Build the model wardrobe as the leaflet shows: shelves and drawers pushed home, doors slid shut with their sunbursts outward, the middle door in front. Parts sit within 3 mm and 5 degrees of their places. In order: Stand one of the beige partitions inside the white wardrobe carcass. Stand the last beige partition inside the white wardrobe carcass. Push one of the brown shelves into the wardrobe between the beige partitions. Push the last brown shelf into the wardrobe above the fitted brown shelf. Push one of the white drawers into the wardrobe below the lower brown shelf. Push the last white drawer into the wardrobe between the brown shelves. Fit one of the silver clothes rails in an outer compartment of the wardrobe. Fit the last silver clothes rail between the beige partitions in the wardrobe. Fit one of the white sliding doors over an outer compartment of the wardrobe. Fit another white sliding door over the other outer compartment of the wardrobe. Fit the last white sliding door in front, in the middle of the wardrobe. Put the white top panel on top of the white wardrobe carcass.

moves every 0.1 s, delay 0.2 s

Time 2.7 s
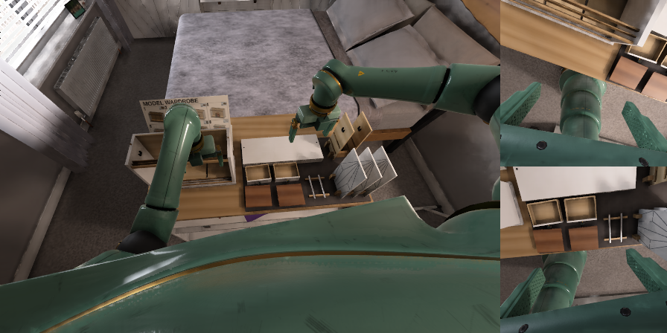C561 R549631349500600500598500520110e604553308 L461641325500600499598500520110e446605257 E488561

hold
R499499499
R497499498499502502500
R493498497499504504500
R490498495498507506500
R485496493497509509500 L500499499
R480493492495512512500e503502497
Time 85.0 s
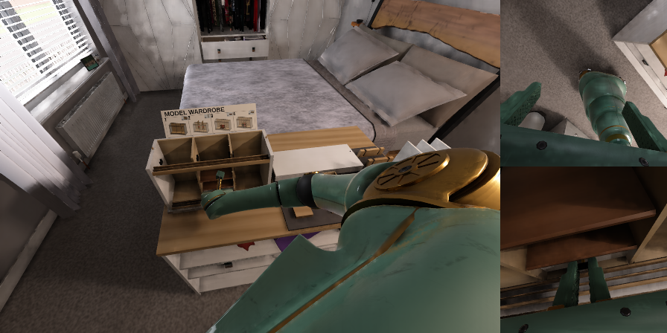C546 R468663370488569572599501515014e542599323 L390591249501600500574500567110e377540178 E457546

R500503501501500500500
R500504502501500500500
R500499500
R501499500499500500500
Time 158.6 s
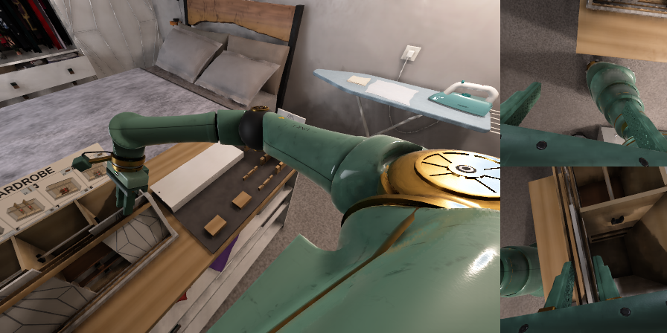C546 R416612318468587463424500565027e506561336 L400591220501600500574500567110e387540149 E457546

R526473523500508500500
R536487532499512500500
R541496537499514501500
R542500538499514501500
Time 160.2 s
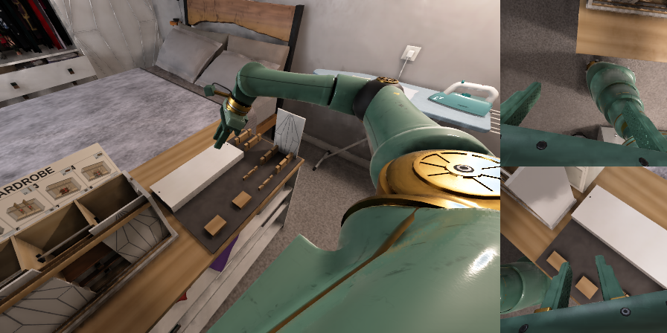C546 R476598371448585493485498599033e570550344 L400591220501600500574500567110e387540149 E457546

R542501538500514501500
R542500538500515501500
R543500538500515500500
R543501538501514500500
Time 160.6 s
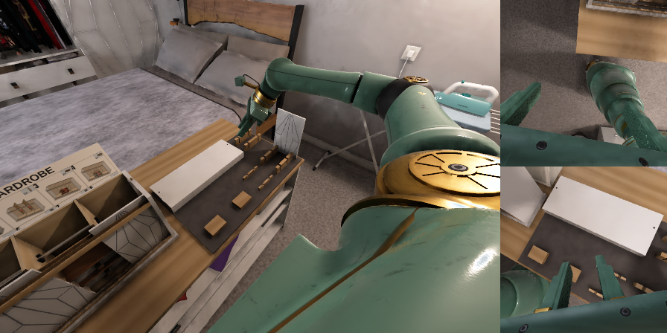C546 R495599387448585504506499600033e580548340 L400591220501600500574500567110e387540149 E457546

R543501537501514500500
R543501538500515500500
R544501538500515500500e500496501
R543501538500515501500
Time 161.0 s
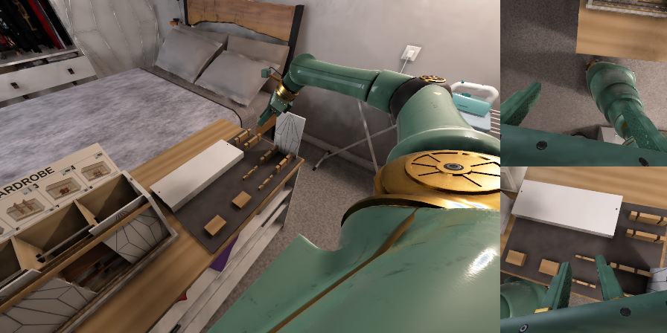C546 R513599403449585515527499596033e584547337 L400591220501600500574500567110e387540149 E457546

R544500538501515501500
R543502537501515500500
R543503538501515500500
R539508535500513500500
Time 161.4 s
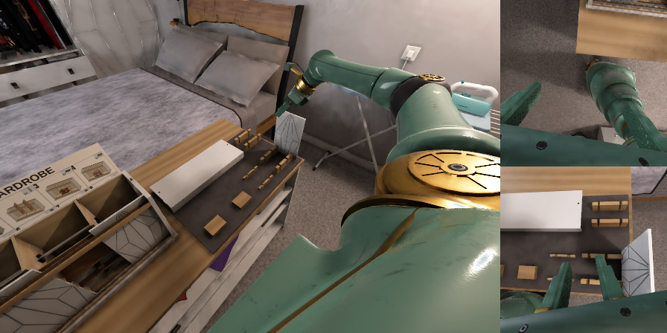C546 R532600420452584526547500588033e583547338 L399591220501600500574500567110e387540149 E457546

R528518525500510500500
R516523515501506499500
R507515507501503499500
hold
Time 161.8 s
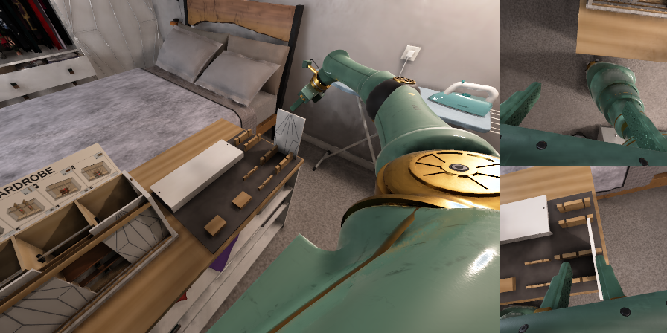C546 R548604433457584533563501578033e573550343 L399591220501600500574500567110e387540149 E457546

hold
hold
hold
hold
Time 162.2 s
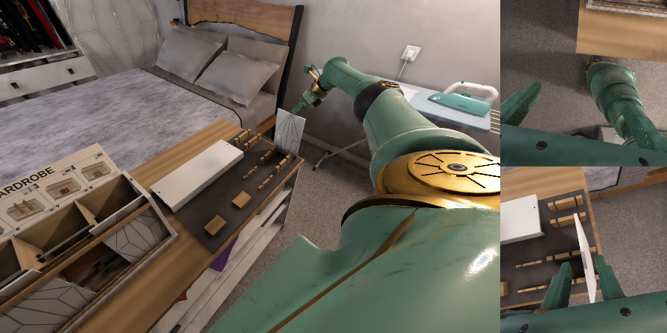C546 R550608435458584535565500576033e569552344 L400591220501600500574500567110e387540149 E457546

R499500500
hold
hold
hold
R500505500
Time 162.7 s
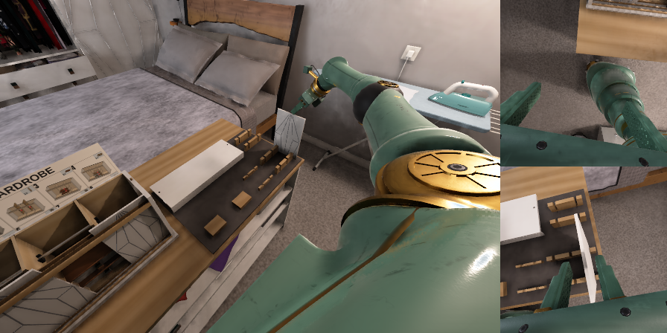C546 R550608435458584535565500576033e569552344 L400591220501600500574500567110e387540149 E457546

R500511500
R500513500
R500512500
R499512500
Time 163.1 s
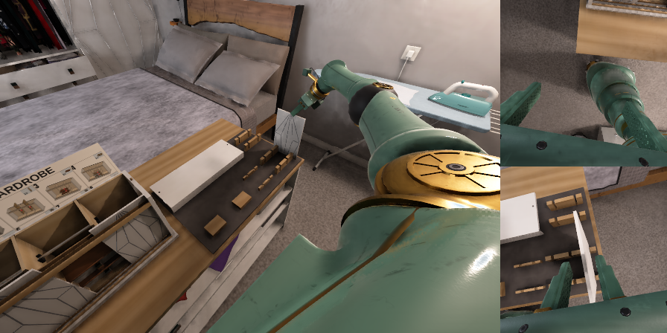C546 R550611435458584535565500576033e567553344 L400591220501600500574500567110e387540149 E457546

R500511499e476505506
R499507499e481503505
Re492501502
hold
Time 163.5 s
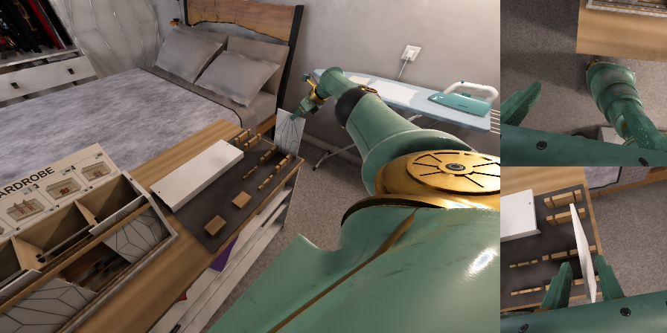C546 R549616435458584535564500576033e560555346 L399591220501600500574500567110e387540149 E457546

R501499499500500500468
R501500499
hold
hold
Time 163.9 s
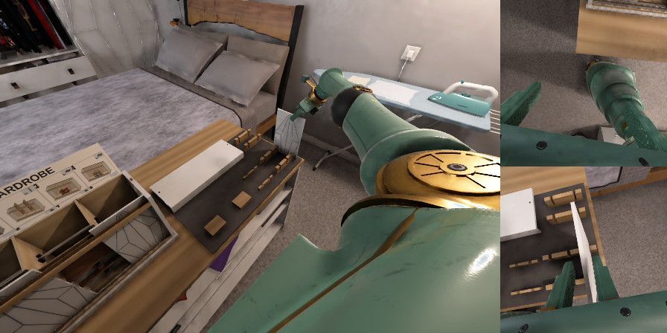C546 R549616435458584535564500577009e558556346 L399591220501600500574500567110e387540149 E457546

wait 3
R501487501e520495497
R501474501
R501465499
R499461499
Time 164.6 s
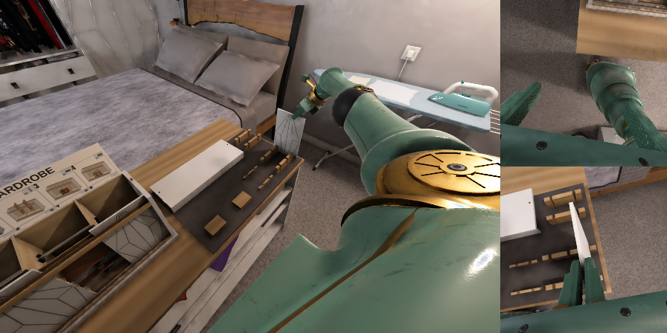C546 R549614435459584535565500576006e561555346 L400591220501600499574500567110e387540149 E457546

R494460497500499501500
R486461496500497501500
R474463492501493501500
R463465488501489501500
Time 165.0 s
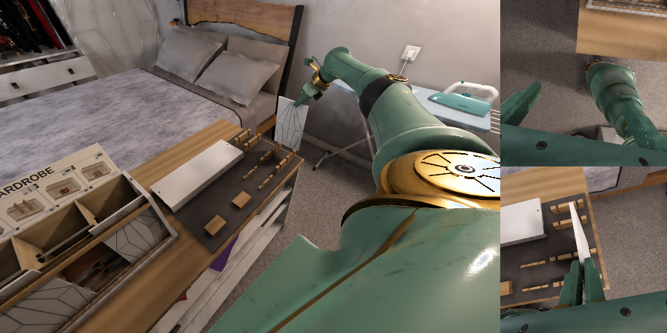C546 R549599435458584534564500577006e571548344 L399591220501600500574500567110e387540149 E457546

R457466486500488500500
R455466486500487500500
R455467486500487501500
R455467486500488501500
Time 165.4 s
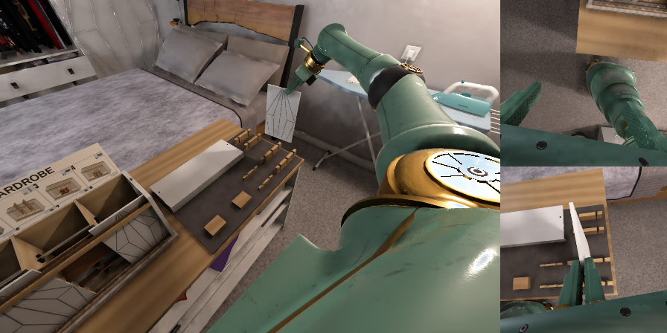C546 R535584430454584529554500584006e572543343 L399591220501600499574500567110e387540149 E457546

R456467486500488501500
R456467485500487501500
R456468483500487501500e476484505
R456469482501488500500
